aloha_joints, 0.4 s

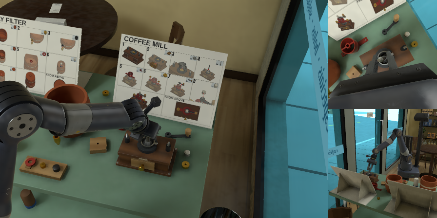R joints 55 34 85 20 35 142, 421 -430 134, 42 -25 -87, -51 -86 0, 27. Torso joints 426. Base. Camera -310 -381 995, 70 -9 -71, -9 -100 4
[0.952, 0.597, 1.482, 0.352, 0.615, 2.482, 0.24, 0.426, 0.000, 0.000, 0.000]

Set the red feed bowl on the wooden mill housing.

[0.932, 0.508, 1.397, 0.282, 0.767, 2.588, 0.31, 0.426, 0.000, 0.000, 0.000]
